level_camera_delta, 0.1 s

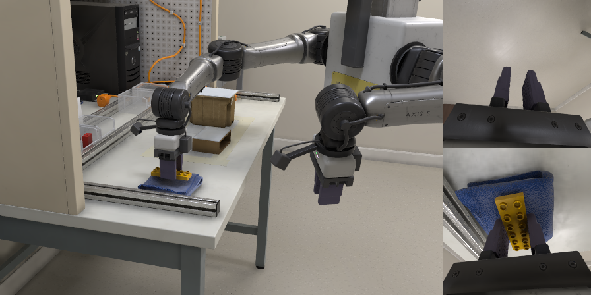R -110 470 1108, 0 100 0, 27 0 96, 31. L 206 382 817, 3 97 25, -9 -24 97, 22. Base. Camera 521, 1 34 94, 100 -3 0

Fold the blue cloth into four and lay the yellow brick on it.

R499513500500500500494 L500500500 B500500500
